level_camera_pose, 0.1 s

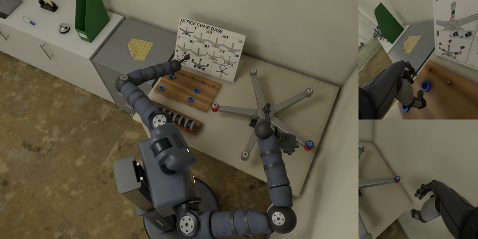R 314 1202 478, 0 100 0, 100 0 -5, 35, tips 15 22 124, 24 72 126, 7 72 126, -10 40 66, -21 39 60. L -217 1490 1108, 0 100 0, 62 0 -78, 28, tips 16 -17 107, 16 -76 108, 6 -43 74, -10 -40 66, -21 -39 60. Base. Camera 2300, -9 88 46, 99 11 0
R578800369500600500600500495035t500500500i500500500m500500500r500500500l500500500 L446872527500600500562500422028t500500500i500500500m500500500r500500500l500500500 B500500500

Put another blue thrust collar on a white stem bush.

Rt500499500 L446875527500600500562500422027t500499500i500499500l501500499
